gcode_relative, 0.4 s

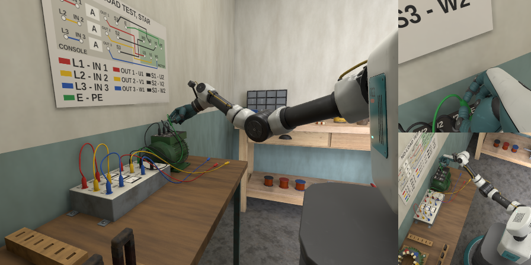R 763 -356 197, 36 68 -64, 89 -46 1, 1, tips 17 35 106, 19 57 108, 7 45 63, -10 43 56, -22 42 51. Base. Camera 176 367 306, 50 -85 -17, -86 -51 -2

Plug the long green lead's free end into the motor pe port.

G91 G1 X-2.0 Y-1.4 Z-3.9 A0.6 B-0.8 C0.0 S0.0
